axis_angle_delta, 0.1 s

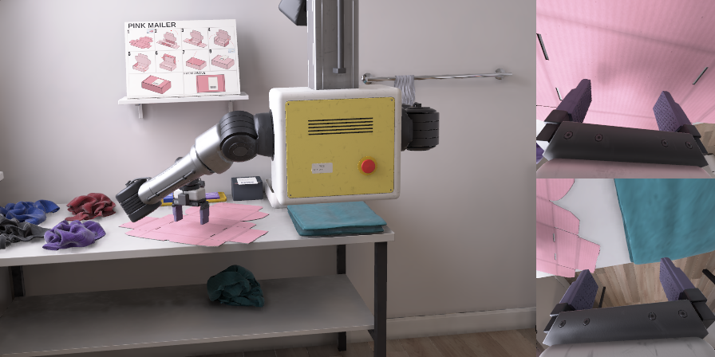R 448 38 216, 0 0 -100, 0 -100 0, 94. L 498 384 39, 0 0 -100, -54 -84 0, 94. Base. Camera -1507 308 591, 97 -9 -21, -10 -99 -3

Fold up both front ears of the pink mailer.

right position: -0.1 0.0 0.0; rotation: 0.48 0.88 0.02 0.1
left position: 0.1 0.0 -2.6; rotation: 0.24 -0.59 -0.77 0.5
base: 0.0 0.0 0.0
